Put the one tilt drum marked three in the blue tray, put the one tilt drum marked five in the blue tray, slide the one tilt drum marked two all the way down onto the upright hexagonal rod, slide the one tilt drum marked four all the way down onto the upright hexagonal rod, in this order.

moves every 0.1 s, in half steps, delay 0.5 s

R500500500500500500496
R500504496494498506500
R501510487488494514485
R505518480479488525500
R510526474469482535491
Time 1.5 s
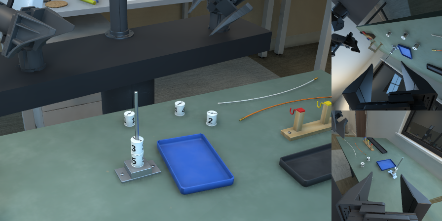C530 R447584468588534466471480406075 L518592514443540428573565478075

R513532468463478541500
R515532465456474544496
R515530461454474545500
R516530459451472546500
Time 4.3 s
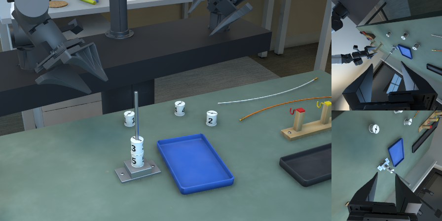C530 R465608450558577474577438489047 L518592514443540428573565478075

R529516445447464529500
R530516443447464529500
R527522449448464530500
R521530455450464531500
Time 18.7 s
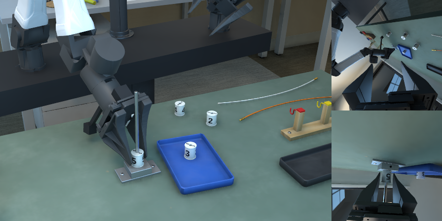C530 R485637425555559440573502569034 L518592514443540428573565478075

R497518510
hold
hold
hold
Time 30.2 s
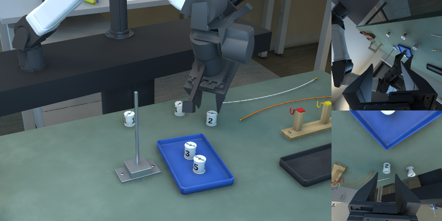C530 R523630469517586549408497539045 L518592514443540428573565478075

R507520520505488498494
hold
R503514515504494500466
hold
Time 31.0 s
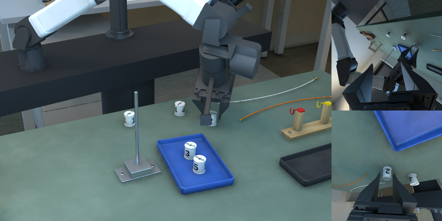C530 R525637474510585552403497524025 L518592514443540428573565478075

R491484511503498502500
R481458505500504504500
R467438493497514510500
R461420476490528513500
R462410458484542512500
R468410443478552510500
R466420435476560510500
R462432433477564512500
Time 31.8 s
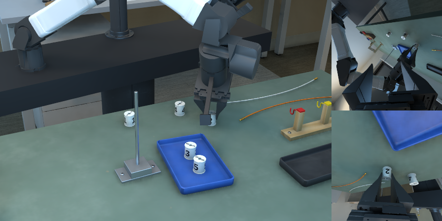C530 R525637474509585553403495524024 L518592514443540428573565478075

R459440438479564513500
R459440442479564513500
R459436442480566511500
R458432444481566510500
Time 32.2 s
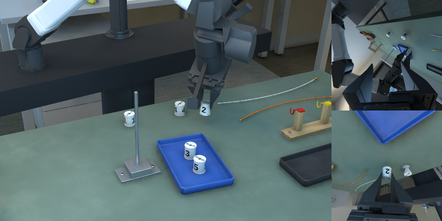C530 R520628471512587548407492537024 L518592514443540428573565478075

R456430443482568508500
R455430442483568506500
R454430444483568506500
R454432447484568505500
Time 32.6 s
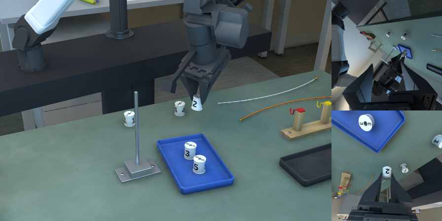C530 R515622464517591537421490560024 L518592514443540428573565478075

R454432447484568505500
R455434449485568503500
R455434449486568501500
R455436449487568499500
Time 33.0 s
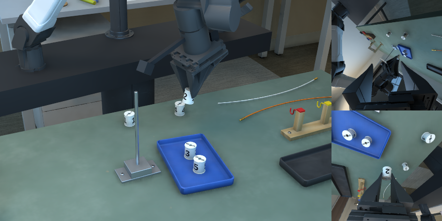C530 R510614457521594526440491579024 L518592514443540428573565478075

R462428446484568496500
R466420442483568490500
R470418444481570489500
R470418444482570487500
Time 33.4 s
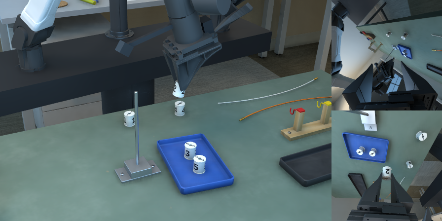C530 R504607451524596514464495593024 L518592514443540428573565478075

R472420445481570485500
R472424445481570485500
R469436450485568487500
R465448452486568488500
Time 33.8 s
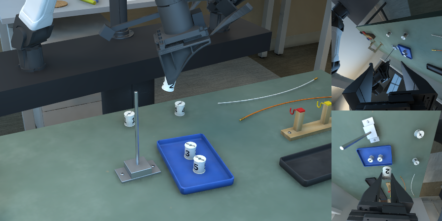C530 R499601445526597504491499600024 L518592514443540428573565478075

R466452455486568488500
R468454454486568485500
R470454455485570482500
R472456456485568482500
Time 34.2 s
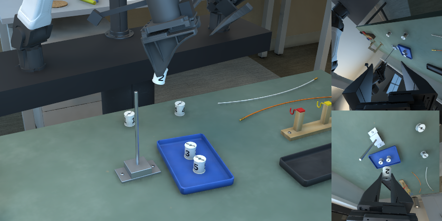C530 R494595439527596492519503598024 L518592514443540428573565478075

R472460456486568480500
R474466457486568480500
R475470458484568479500
R479474460484566479500
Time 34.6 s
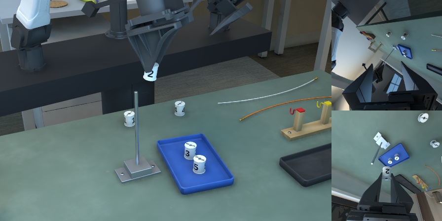C530 R490591434526594481545506589024 L518592514443540428573565478075

R481474464484560479500
R483476465486552480500
R486484469487542483500
R487496474491532488500
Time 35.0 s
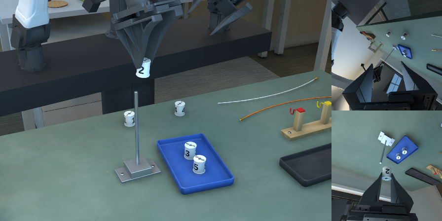C530 R486587430526592470567505574024 L518592514443540428573565478075

R491518479496522495500
R495536484500514500500
R496534486501510503500
hold
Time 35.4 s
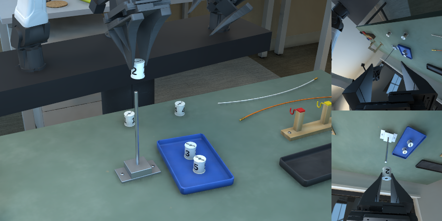C530 R484587426523589461583503556024 L518592514443540428573565478075

hold
R497524489
hold
hold
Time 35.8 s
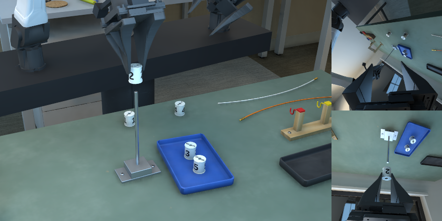C530 R483589425521588458587502549024 L518592514443540428573565478075

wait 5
R501514498501502498500
R507506504501498494500
R508510507501496494500
R507516508503496495500
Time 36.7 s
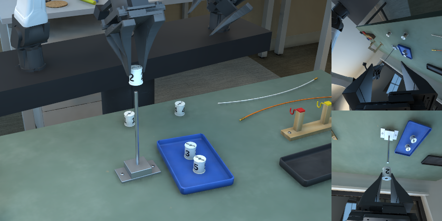C530 R483589424521588458588502548024 L518592514443540428573565478075

R506534506505498498500
R505550503508498502500
R504554500
R505556498508500502500
R506556501
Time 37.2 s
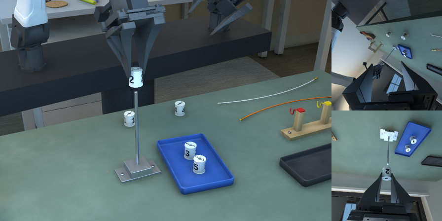C530 R484590425522588459587501548024 L518592514443540428573565478075

R505554503510502503500
R504550505510502503500
R503540506
R500536509510502503500
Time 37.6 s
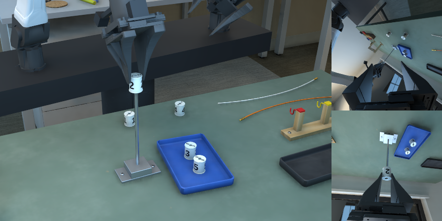C530 R484594426521589460587501549024 L518592514443540428573565478075

R498534512511502501500
hold
hold
hold
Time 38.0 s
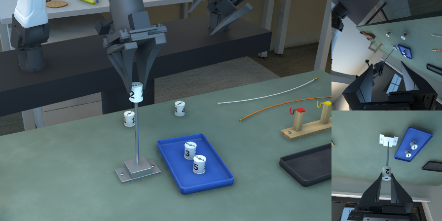C530 R484598425520590462587501549024 L518592514443540428573565478075

hold
R509522496495500497500
R520516481480500491500
R527522469463500484500
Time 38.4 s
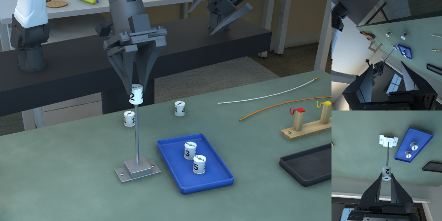C530 R484599425520590462587501549024 L518592514443540428573565478075

R530518459449498476500
R535512455437498469500
R536506453428498464500
R535518455425498462500
R531540462425500462500
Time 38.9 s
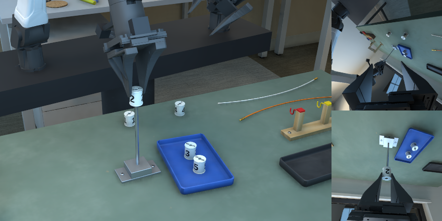C530 R484601426520590462587502549024 L518592514443540428573565478075

R522566473435498468500
R514582483447498477500
R507594492464498486500
R500614500481498496500
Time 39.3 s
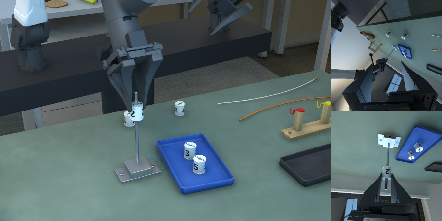C530 R484608425526582449587503549024 L518592514443540428573565478075

R496614507492498502500
R492594509498498503500
R490570513500498504500
R490554513502498505500
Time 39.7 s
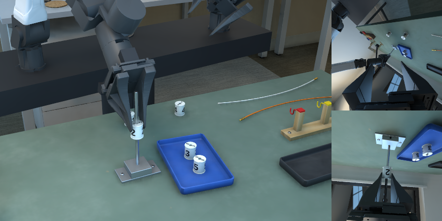C530 R484619424535563431587505548024 L518592514443540428573565478075

R489546515
hold
hold
R493524508504498505510
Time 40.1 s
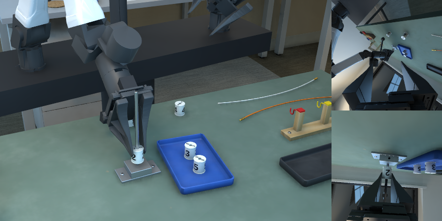C530 R485634424537558427587506548024 L518592514443540428573565478075

R500504500502498501522
R501498498
R505488496
R505488498498498499500
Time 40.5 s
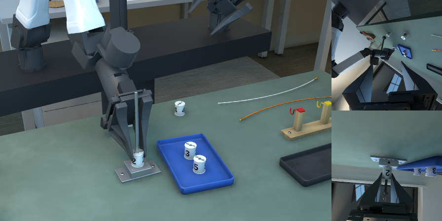C530 R485635424537555425588506548024 L518592515443540428573565478075

R505488498
hold
hold
R495484513499500497500
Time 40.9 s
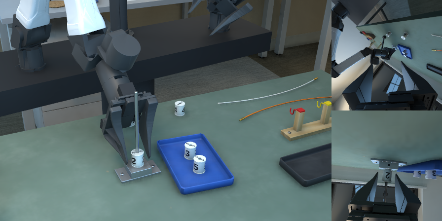C530 R484637424537556426588506548045 L518592514443540428573565478075

R485480531498502499500
R474476554499496506500
R468472572501488514500
R492466571503476520500
R513466562504464525500
R522476558506456531500
R521492560509450537500
R524496559510446540500
R525494558510446540500
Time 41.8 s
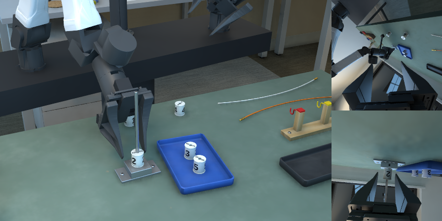C530 R482635429537556426587507549045 L518592514443540428573565478075

R526488556508444539500
R525488553507444536500
R520500555511444538500
R513512554513442537500
